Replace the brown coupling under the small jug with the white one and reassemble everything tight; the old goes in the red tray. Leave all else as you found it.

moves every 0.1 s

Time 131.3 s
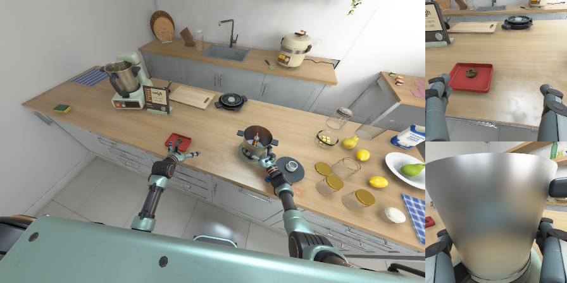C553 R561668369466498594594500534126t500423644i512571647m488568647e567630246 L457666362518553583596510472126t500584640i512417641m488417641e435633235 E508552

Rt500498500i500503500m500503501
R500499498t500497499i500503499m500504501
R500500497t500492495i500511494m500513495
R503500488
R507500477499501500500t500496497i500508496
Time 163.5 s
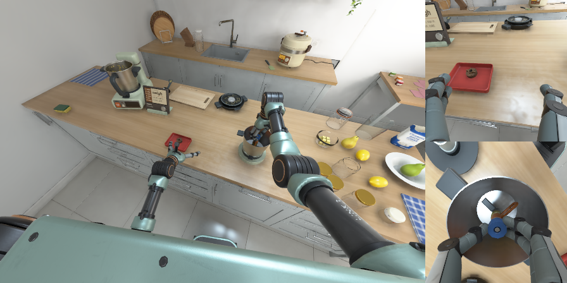C553 R560651372500600500407500462022t500480644i512518646m488520646e556596292 L458666362518553583596510472126t500584640i512417641m488417641e435633235 E508552

R500498499500554500500t500523489i500482493m500478492
R500498499500556500500t500526487i500480491m500476490
R500498499500556500500t500529485i500477490m500473489
R501498499500557500500t500533482i500475488m500471487
R501498499500555499500
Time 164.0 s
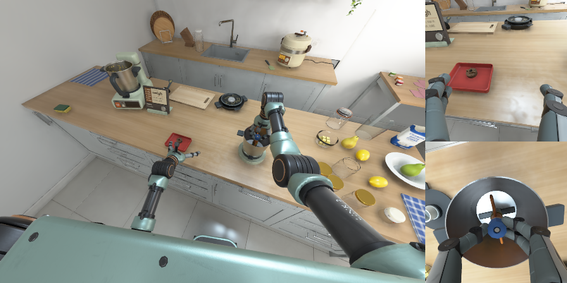C553 R559651372500600499419500559020t500481644i512517645m488519646e556596292 L458666362518553583596510472126t500584640i512417641m488417641e435633235 E508552

R501498500500555499500
R501498500500555500500
R501498500501556500500
R502498500500555499500
R502498499500555500500
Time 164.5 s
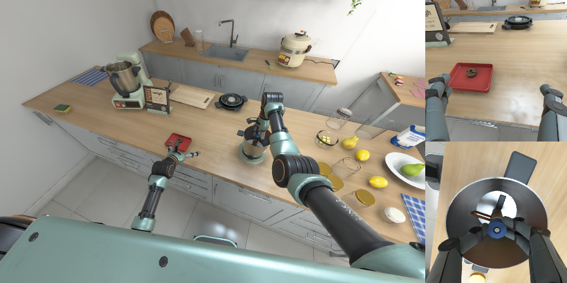C553 R559651372500600499507501600020t500481644i512517645m488519646e556596293 L458666362519553583596510472126t500584640i512417641m488417641e435633235 E508552

R502498499500556500500
R502498499500556500500
R502498499500556500500
R502498499500557500500
R502498499500557500500
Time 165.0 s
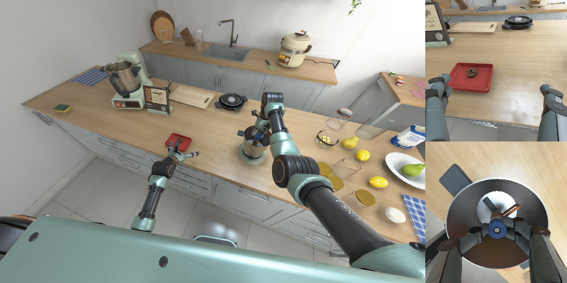C553 R559651372499600500588501547020t500481644i512517645m488520646e556596292 L458666362519553583596510472126t500584640i512417641m488417641e435633234 E508552

R502498498500556500500
R502498498500556500500
R502498498500557500500
R502498498500557500500
R501498497499556500500i500478489m500470486
